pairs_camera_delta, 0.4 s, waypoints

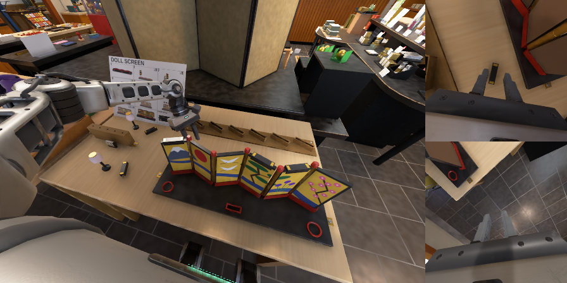R 510 59 274, 0 67 74, 65 -56 51, 24. L -82 -7 590, 28 83 48, -72 52 -47, 34. Base. Head 16 48. Camera 505, 0 -67 -74

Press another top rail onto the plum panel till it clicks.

R: position x=+0 y=+0 z=+0 grip=+1 | L: position x=+0 y=+12 z=+15 rotation rx=+0.3 ry=-0.1 rz=+0.1
